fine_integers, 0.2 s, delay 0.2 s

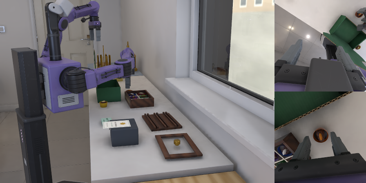R 546 79 66, 0 0 -100, 59 80 0, 55. L 441 333 369, 0 0 -100, 0 -100 0, 94. Base. Camera -405 -1520 509, 52 81 -25, 84 -54 -2
54636,7924,6568,-9816,-29818,-27,5455,44083,33311,36945,31414,0,3,9400,0,0,0

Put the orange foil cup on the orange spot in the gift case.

54642,7906,4004,-9811,-29821,-26,5455,44085,33309,36944,31415,0,5,9400,0,0,1
